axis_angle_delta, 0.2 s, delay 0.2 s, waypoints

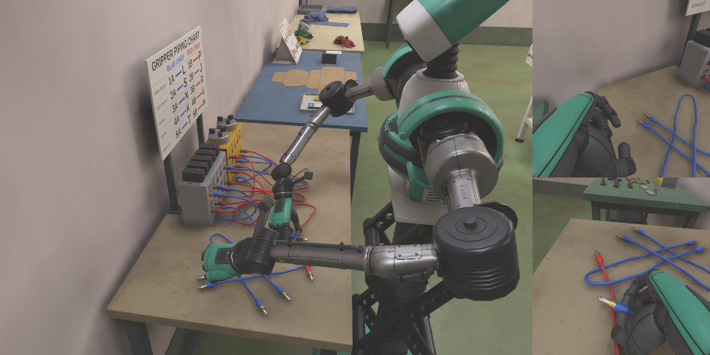R 310 12 7, -47 15 -87, 30 95 0, 0, tips 18 39 104, 18 61 107, 6 45 62, -10 42 57, -22 42 51. L 433 322 180, -1 -50 -87, -100 3 -1, 13, tips 18 -27 106, 17 -67 108, 6 -43 74, -10 -40 66, -22 -39 59. Base. Camera 232 952 818, 16 -84 -53, -98 -18 0

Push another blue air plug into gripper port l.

right position: 3.1 -1.1 3.8; rotation: 0.44 -0.90 0.00 0.5; thumb: 0.3 1.7 -1.0; index: 0.4 -1.8 -1.1; middle: 0.0 -0.1 0.0; ring: 0.0 0.0 0.0; little: 0.0 0.0 0.0
left position: 0.0 0.0 0.0; gripper: 1.3; thumb: 0.0 0.0 0.0; index: 0.0 0.0 0.0; middle: 0.0 0.0 -0.1; ring: 0.0 0.0 0.0; little: 0.0 0.0 0.0
base: 0.0 0.1 0.0
